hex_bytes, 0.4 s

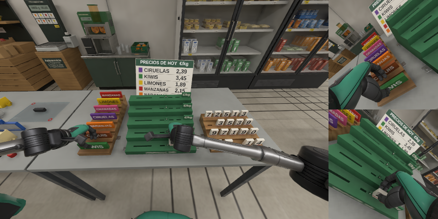R 35 460 303, -2 100 7, 1 -7 100, 7, tips 15 36 124, 23 58 125, 6 59 125, -10 43 55, -22 42 51. L -346 461 293, 1 100 7, 3 7 -100, 27, tips 15 -26 125, 24 -68 125, 6 -68 125, -10 -40 66, -22 -40 60. Base. Head 6 38. Camera 545, 0 67 75, 100 1 0

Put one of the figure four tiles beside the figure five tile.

7FB7FD892800800800FFF800800800800800800800800800800800800800800800800800800800800800B62800800800800800800800800800800800800800800800800800800800800
